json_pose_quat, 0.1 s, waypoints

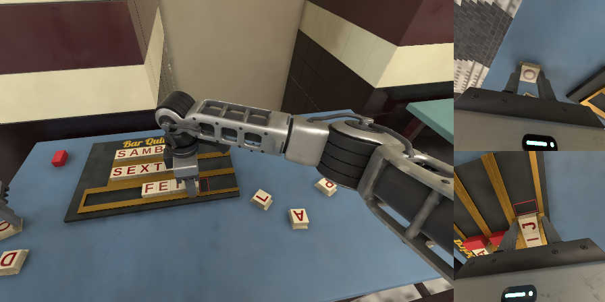R 433 88 35, 0 0 -100, -99 -17 0, 48. L 326 489 23, 0 0 -100, 53 -85 0, 33. Base. Head 0 46. Camera 121 0 468, 70 0 -72, 0 -100 0
{"right": {"position": [0.433, 0.088, 0.035], "rotation": [0.002, 0.765, -0.644, 0.002], "gripper": 0.048}, "left": {"position": [0.326, 0.489, 0.023], "rotation": [0.001, -0.962, -0.273, 0.000], "gripper": 0.033}, "base": [0.000, 0.000, 0.000], "head": [0.000, 0.801]}

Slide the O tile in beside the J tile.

{"right": {"position": [0.433, 0.086, 0.061], "rotation": [0.001, 0.766, -0.642, 0.000]}, "left": {"position": [0.326, 0.487, 0.045], "rotation": [0.001, -0.961, -0.278, -0.001], "gripper": 0.022}, "head": [-0.014, 0.796]}
